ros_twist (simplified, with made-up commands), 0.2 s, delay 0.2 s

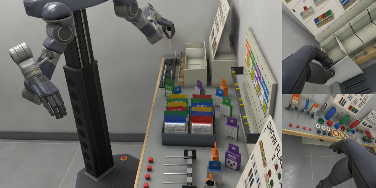R 290 -444 1109, 0 -1 -100, 100 0 0, 96, tips 15 -12 123, 21 106 124, 4 106 125, -13 107 122, -28 104 102. L -10 689 999, 11 8 -99, -81 -56 -14, 0, tips 16 -40 124, 24 -54 125, 7 -52 125, -10 -42 56, -22 -42 51. Base. Camera 1258 -972 1708, -61 63 -48, 75 65 -9

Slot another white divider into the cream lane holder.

right_twist: {linear: {x: 0.000, y: 0.000, z: 0.000}, angular: {x: 0.00, y: 0.00, z: 0.00}}
right_gripper: {position: 0.096}
right_thumb: {thumb_x: 0.000, thumb_y: 0.000, thumb_z: 0.000}
right_index: {index_x: 0.000, index_y: 0.000, index_z: 0.000}
right_middle: {middle_x: 0.000, middle_y: 0.000, middle_z: 0.000}
right_ring: {ring_x: 0.000, ring_y: 0.000, ring_z: 0.000}
right_little: {little_x: 0.000, little_y: 0.000, little_z: 0.000}
left_twist: {linear: {x: 0.092, y: -0.021, z: 0.009}, angular: {x: -0.04, y: -0.08, z: 0.69}}
left_gripper: {position: 0.000}
left_thumb: {thumb_x: 0.000, thumb_y: 0.000, thumb_z: 0.000}
left_index: {index_x: 0.000, index_y: 0.000, index_z: 0.000}
left_middle: {middle_x: 0.000, middle_y: 0.000, middle_z: 0.000}
left_ring: {ring_x: 0.000, ring_y: 0.000, ring_z: 0.000}
left_little: {little_x: 0.000, little_y: 0.000, little_z: 0.000}
cmd_vel: {linear: {x: 0.000, y: 0.000}, angular: {z: 0.00}}
